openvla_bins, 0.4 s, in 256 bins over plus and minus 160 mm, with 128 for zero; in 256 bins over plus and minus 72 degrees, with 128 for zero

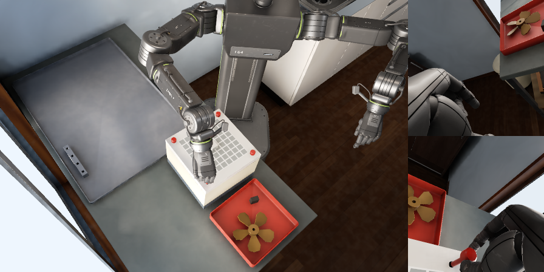R 11 127 1018, -4 54 84, 21 83 -52, 6, tips 13 26 104, 13 51 105, 5 38 53, -8 34 48, -18 34 44. L 510 11 1118, -5 53 85, 30 -80 52, 24, tips 12 -14 104, 12 -65 105, 6 -37 62, -8 -34 55, -18 -33 50. Base. Camera 1138, 5 -52 -85

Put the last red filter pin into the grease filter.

128 129 131 128 128 128 0 128 128 128 128 128 128 128 128 128 128 128 128 128 128 128 128 128 128 128 128 128 78 128 128 128 128 128 128 128 128 128 128 128 128 128 128 128 128 128 128
